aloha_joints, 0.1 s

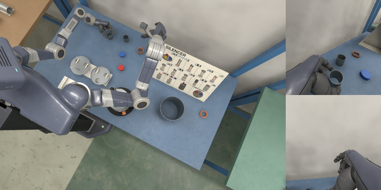R joints 56 69 -31 88 67 -91 42, 559 -331 421, 22 60 -77, 94 -34 0, 58, tips 15 -3 124, 15 96 126, 6 44 74, -10 40 66, -21 39 60. L joints -8 41 14 43 46 -74 -28, 583 -2 62, -36 -61 -71, -86 51 0, 22, tips 14 -21 124, 15 -72 125, 6 -44 65, -10 -41 58, -21 -40 53. Torso joints 589. Base. Camera 99 -523 1260, 16 8 -98, 46 -89 1
[-0.143, 0.723, 0.251, 0.757, 0.808, -1.299, -0.484, 0.23, 0.014, -0.021, 0.124, 0.015, -0.072, 0.125, 0.006, -0.044, 0.065, -0.010, -0.041, 0.058, -0.021, -0.040, 0.053, 0.982, 1.211, -0.543, 1.534, 1.173, -1.589, 0.733, 0.60, 0.015, -0.003, 0.124, 0.015, 0.096, 0.126, 0.006, 0.044, 0.074, -0.010, 0.040, 0.066, -0.021, 0.039, 0.060, 0.589, 0.000, 0.000, 0.000]

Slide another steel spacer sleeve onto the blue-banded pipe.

[-0.193, 0.685, 0.229, 0.903, 0.812, -1.396, -0.411, 0.08, 0.016, -0.037, 0.121, 0.017, -0.055, 0.121, 0.006, -0.044, 0.063, -0.010, -0.041, 0.057, -0.021, -0.040, 0.052, 0.983, 1.211, -0.543, 1.535, 1.173, -1.589, 0.733, 0.60, 0.015, -0.003, 0.124, 0.014, 0.095, 0.126, 0.006, 0.044, 0.074, -0.010, 0.040, 0.066, -0.021, 0.039, 0.060, 0.589, 0.000, 0.000, 0.000]
